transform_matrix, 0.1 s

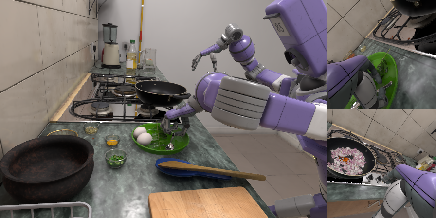R 520 -285 1082, 0 0 -100, 100 0 0, 96, tips 15 -12 123, 21 106 124, 4 106 125, -13 107 122. L 527 138 889, 0 11 -99, -97 -25 -3, 4, tips 17 -33 107, 18 -59 108, 7 -45 65, -10 -42 58. Camera 345 802 1252, 30 -88 -35, -93 -36 10
right matrix: 0.001 1.000 0.002 0.520 1.000 -0.001 0.000 -0.285 0.000 0.002 -1.000 1.082; gripper: 0.096; thumb: 0.015 -0.012 0.123; index: 0.021 0.106 0.124; middle: 0.004 0.106 0.125; ring: -0.013 0.107 0.122
left matrix: 0.247 -0.969 0.002 0.527 -0.963 -0.246 0.113 0.138 -0.109 -0.030 -0.994 0.889; gripper: 0.004; thumb: 0.017 -0.033 0.107; index: 0.018 -0.059 0.108; middle: 0.007 -0.045 0.065; ring: -0.010 -0.042 0.058

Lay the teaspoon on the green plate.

left matrix: 0.247 -0.969 0.002 0.527 -0.963 -0.245 0.113 0.138 -0.109 -0.030 -0.994 0.889; gripper: 0.006; thumb: 0.017 -0.032 0.106; index: 0.018 -0.061 0.108; middle: 0.006 -0.043 0.072; ring: -0.010 -0.040 0.064
